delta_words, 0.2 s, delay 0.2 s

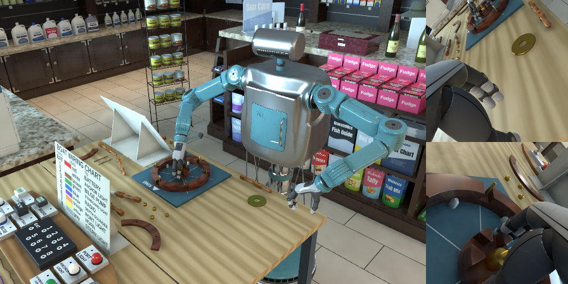R -177 952 1521, 0 100 -2, -29 -1 -96, 80, tips 15 -3 125, 21 96 127, 4 89 126. L 309 874 1119, -1 100 -1, 87 1 -49, 49, tips 16 -15 124, 22 -78 125, 4 -79 125. Base. Camera 991, -1 47 88, 100 3 0

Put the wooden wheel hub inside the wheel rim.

R down 7 tipaway 0 close 15t501519502i500493501m500493499 L right 0 open 1t500500500i500500500m500500500 B500500500
